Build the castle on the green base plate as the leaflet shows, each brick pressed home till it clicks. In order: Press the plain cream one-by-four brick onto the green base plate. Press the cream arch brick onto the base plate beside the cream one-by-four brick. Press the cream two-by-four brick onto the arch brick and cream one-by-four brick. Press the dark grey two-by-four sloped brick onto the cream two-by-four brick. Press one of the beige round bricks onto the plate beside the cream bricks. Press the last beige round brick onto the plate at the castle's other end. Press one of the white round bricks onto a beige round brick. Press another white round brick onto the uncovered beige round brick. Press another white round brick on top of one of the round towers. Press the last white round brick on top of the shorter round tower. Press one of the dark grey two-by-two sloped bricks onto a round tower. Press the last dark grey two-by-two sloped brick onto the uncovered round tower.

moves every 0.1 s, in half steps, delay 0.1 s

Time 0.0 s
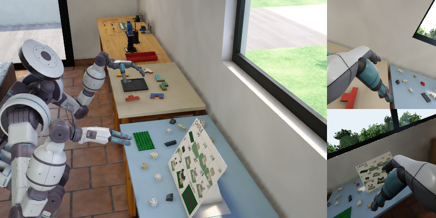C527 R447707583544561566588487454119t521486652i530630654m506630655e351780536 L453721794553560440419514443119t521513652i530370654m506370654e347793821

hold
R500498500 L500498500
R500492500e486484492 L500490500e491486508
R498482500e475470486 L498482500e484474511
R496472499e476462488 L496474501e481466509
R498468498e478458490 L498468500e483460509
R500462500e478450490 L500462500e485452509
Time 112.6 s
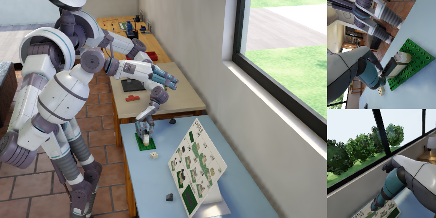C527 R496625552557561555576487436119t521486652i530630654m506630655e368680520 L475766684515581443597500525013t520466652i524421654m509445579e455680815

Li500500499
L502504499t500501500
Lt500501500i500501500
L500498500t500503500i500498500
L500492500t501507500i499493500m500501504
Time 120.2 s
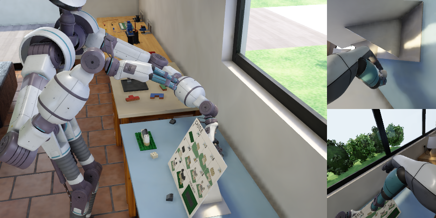C527 R496625552557561555576487436119t521486652i530630654m506630655e368680520 L571763630551581471549500587012t521466653i523420655m509446584e491682746

L480484599
L480490599501502502500m500500497
L478496600
L471500598501504502500m500499498e469494588
L461504596e464492588
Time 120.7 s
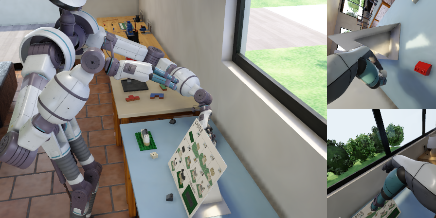C527 R496625551557561555576487436119t521486652i530630654m506630655e368680520 L565759657551581470550500586012t521466653i523420655m509446580e486679773

L447500578e461490585
L426500552500502500500e462488576
L408508524500504500500e467490561
L403516505e471494546
L412530495499502503500e477504529
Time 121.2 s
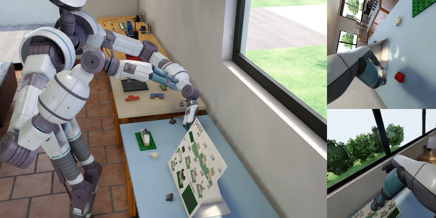C527 R496625552557561555576486436119t521486652i530630654m506630655e368680520 L546760671550581469553500585013t521466653i523420655m509445579e476676794

L426550493499502503500e481518512
L451558496
L476548499
L493530499
L497518499t504479494m500499500
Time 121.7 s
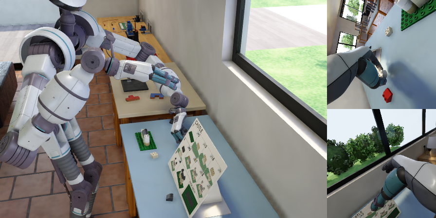C527 R497625552557561555576487436119t521486652i530630654m506630655e368680520 L532772670549581468553501585013t521466653i523420655m509445579e471680798

hold
hold
hold
L498514501502502499500
L498524501
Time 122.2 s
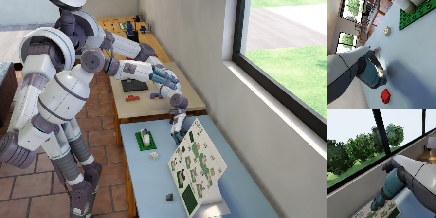C527 R496625552557561555576487436119t521486652i530630654m506630655e368680520 L532774670549581468553501585013t522466653i523420655m509444579e470682797

L497522499500502500500
L500510500
hold
hold
hold
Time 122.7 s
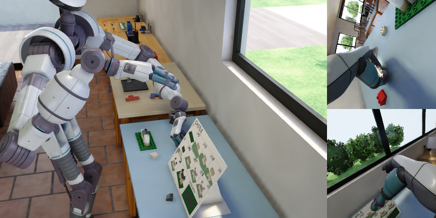C527 R496625552557561555576487436119t521486652i530630654m506630655e368680520 L531777670549581468554500584013t522466653i523420655m509444579e470685796

hold
L500504500t502484496i502516496
L501506502t501495499i501505499
Lt500501500i500499500
L501504502
L503502501t500501500
L503500501i500499500
